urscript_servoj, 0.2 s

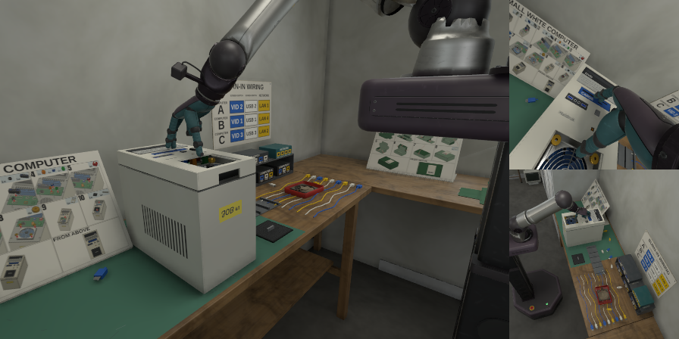R joints 11 56 47 110 58 -42 -59, 547 210 295, 5 10 -99, 100 0 5, 96, tips 15 -13 123, 24 106 124, 6 107 125, -10 41 61, -22 40 56. Torso joints 895. Base. Camera -26 614 422, 63 -73 -26, -76 -65 0
servoj([0.1975, 0.9751, 0.8158, 1.9140, 1.0129, -0.7348, -1.0377])
rq_move(0)
set_thumb([0.015, -0.013, 0.123])
set_index([0.024, 0.106, 0.124])
set_middle([0.006, 0.107, 0.125])
set_ring([-0.010, 0.041, 0.061])
set_little([-0.022, 0.040, 0.056])
set_torso([0.895])
set_base([0.000, 0.000, 0.0000])

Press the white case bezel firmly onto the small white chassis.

servoj([0.2034, 0.9377, 0.8252, 1.9212, 1.0574, -0.7211, -1.0640])
set_ring([-0.010, 0.040, 0.065])
set_little([-0.021, 0.039, 0.057])
set_base([0.000, 0.000, 0.0001])
